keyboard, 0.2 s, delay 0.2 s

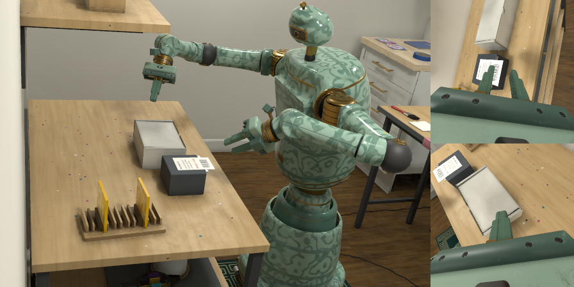R -122 673 1735, -10 71 -70, -99 0 15, 0. L 144 693 1467, -75 60 30, 66 72 22, 31. Base. Camera 828, 6 43 90, 99 -13 0

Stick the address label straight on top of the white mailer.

L> a11 f19 s5 k2 j5
